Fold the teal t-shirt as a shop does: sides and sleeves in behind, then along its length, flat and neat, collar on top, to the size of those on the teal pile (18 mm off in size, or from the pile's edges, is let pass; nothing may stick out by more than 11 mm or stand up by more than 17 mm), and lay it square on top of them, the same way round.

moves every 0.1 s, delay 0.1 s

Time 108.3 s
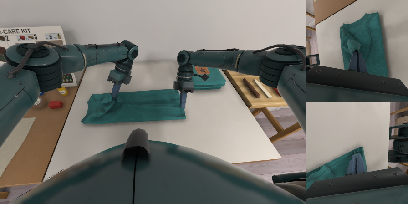C551 R535623341501583444505444417003e580550318 L454614351462585463527548583003e438546309 E494552

R500506503496500499500 L500513505496503493500
R500506502496500499500 L500513505496502493500
R500505501497500499500 L500512504497501494500
R500504501497500499500 L500512502497501494500
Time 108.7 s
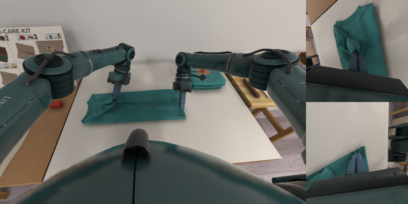C551 R535626342502580439504439421003e575553318 L454620353470586459535550579003e443551309 E494552

R500504501497500499500 L500511502497501494500
R500504500497500499500 L500510502498501495500
R500503500 L500508500498501496500
R500502500499500500500 L500505500
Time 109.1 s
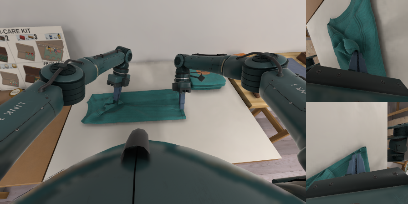C551 R535627342503577436503436423003e571555319 L454624353476587456540550577003e448556308 E494552

L500502500
L500500500500500500500
hold
L500500500500499500510
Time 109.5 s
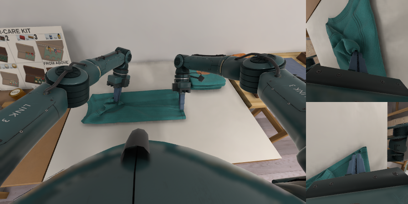C551 R535628342503577436504436423003e571555319 L454625353477587456540550577003e449557307 E494552

L499500500501499499505
L500500500501500499504
L499499500502500499500
L501500500502500499510
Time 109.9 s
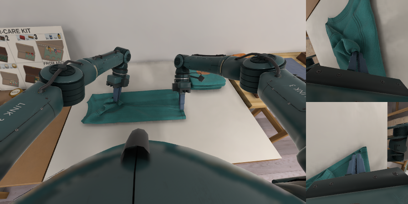C551 R535628342503577436503436423003e571555319 L454625353477587457540549578006e447556308 E494552

L500499500502500499500
L500499500502500498512
L501495502505498497500e481486503
L502490504507497497500e476483501
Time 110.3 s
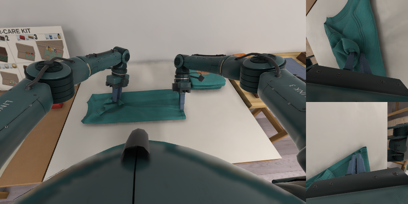C551 R535628342503577436503436423003e571555319 L454624354481590462541543580018e438552308 E494552

L503487504508496496500
L504488504508496496504
L503487505508496496500
L502488504508496496500
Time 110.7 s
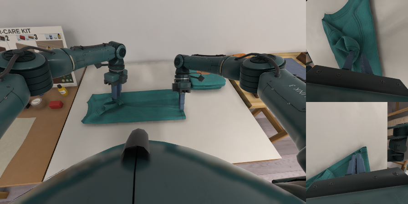C551 R535628342503577436503436423003e571555319 L456619355486595471538532586022e430547308 E494552

L499490501506495497500
L496492498505494498505
L494492495505493499500
L493491493505491499504
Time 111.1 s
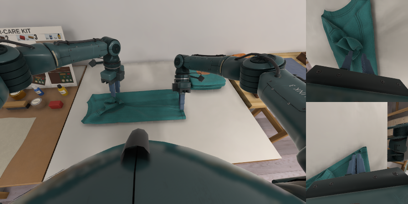C551 R535628342502577436503436423003e571555319 L454614355492598480531521593027e418542305 E494552

L492489493506490499500
L491489493507490499504e475487490
L491488493507490498500e475487488
L491489493506489498503e478488488
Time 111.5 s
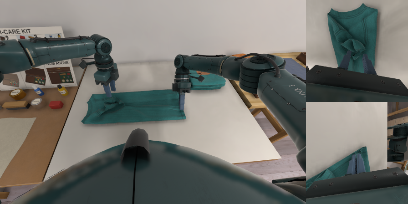C551 R535628342502577436503436423003e571556319 L451610352497599489517511598035e407537301 E494552

L491490493506490499500e480490488
L492490493506491499500
L493491495505492499500
L495493496504494499500
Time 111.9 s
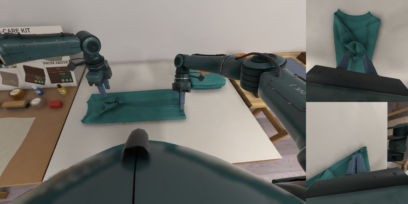C551 R535627342503577436504436423003e571555319 L447605349499600498504502600038e400533297 E494552

L498496497
L499499499500499500503
L500500500
hold
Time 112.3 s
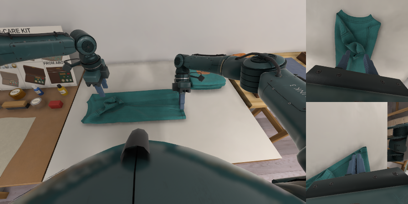C551 R535627342503577436503436423003e571555319 L446603348500600500499500600041e397532294 E494552

hold
hold
L500505503500496500503
L500510505500491500507
L500512506500490500500
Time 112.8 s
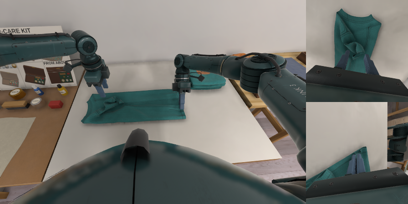C551 R535627342503577436503436423003e571555319 L446605349500600500495500600048e397532295 E494552

L501512505500490500504
L501511505500490500500
L501512505500491500504
L500512506500491500500
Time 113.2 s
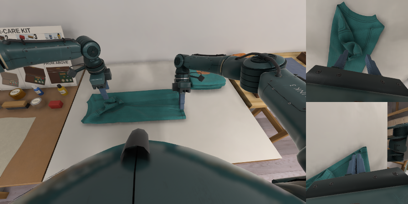C551 R535627342503577436503436423003e571555319 L447611352500600500478500598056e400536297 E494552

L500511505501491500500
L501510503501494500500
L501509501
L500510500
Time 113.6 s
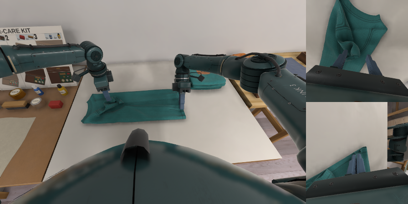C551 R535627342503577436503436423003e571555319 L447615353500600500470500595056e401538298 E494552

L499511500
L500513500
L500513500
L500513500e504502502
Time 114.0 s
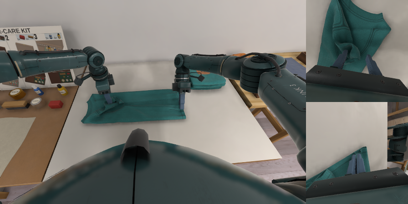C551 R535627342503577436503436423003e571555319 L447620353500600500470500595056e402541298 E494552

L500512500e504504503
Re499499501 L500510500e502505503
L500509500
R500498501500500500500 L500503501500500500500
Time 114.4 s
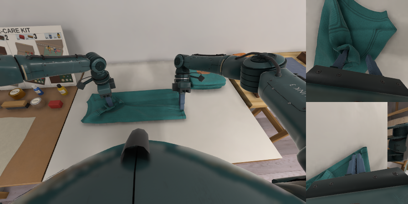C551 R535627342503577436504436423003e571554319 L447625353500600500470500595056e403543298 E494552

hold
hold
hold
L500500500500500500494
L500500501500500500487
